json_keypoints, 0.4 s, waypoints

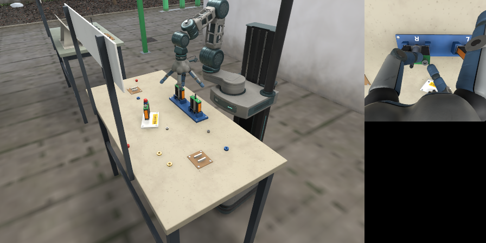R 329 -150 125, 0 0 -100, 77 64 0, 20, tips 0 -20 157, 120 0 142, 0 20 157, -122 0 140. Base. Camera 1042 829 732, -48 -66 -58, -80 60 -2
{"arm": {"points": [329.3, -149.9, 245.3, 313.7, -162.6, 125.3, 344.8, -136.8, 125.4], "thumb": [0.0, -19.8, 157.5], "index": [119.7, 0.0, 142.1], "middle": [0.0, 19.5, 157.3], "ring": [-121.9, 0.0, 140.0]}, "base": [0.0, 0.0, 0.000]}

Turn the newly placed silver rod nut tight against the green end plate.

{"arm": {"points": [329.3, -150.0, 245.3, 316.3, -165.0, 125.3, 342.1, -134.5, 125.3], "thumb": [0.0, -19.2, 157.4], "index": [123.6, 0.0, 138.3], "middle": [0.0, 18.8, 157.2], "ring": [-124.4, 0.0, 138.1]}}
